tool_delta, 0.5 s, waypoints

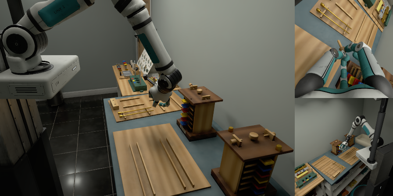R 38 466 942, -20 71 67, 98 19 10, 37, tips 0 11 130, 14 -2 143, 20 28 146, -21 28 147, -13 -2 143. Base. Camera 647, 0 44 90, 100 1 0

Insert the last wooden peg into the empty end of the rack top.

R458567385481514591499t500500500i486501492m500500501r500500500l513501492 B500499500
